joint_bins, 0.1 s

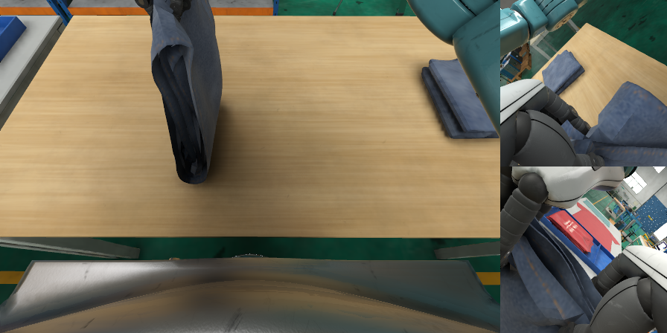R joints 108 -4 -68 40 115 -76 -46, 568 110 310, -1 21 -98, -2 98 21, 8, tips 17 24 124, 21 47 125, 7 46 125. L joints 95 36 -50 97 108 -92 -22, 460 109 310, 0 -3 -100, -2 100 -3, 10, tips 14 -30 124, 20 -55 126, 3 -55 126. Torso joints 256. Base. Head 0 63. Camera 151 1 470, 45 0 -89, 0 -100 0

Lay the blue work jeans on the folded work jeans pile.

128 127 128 128 128 128 128 0 128 128 128 128 128 128 128 128 128 128 129 128 128 128 128 128 0 128 128 128 128 128 128 128 128 128 128 129 121 128 128 128
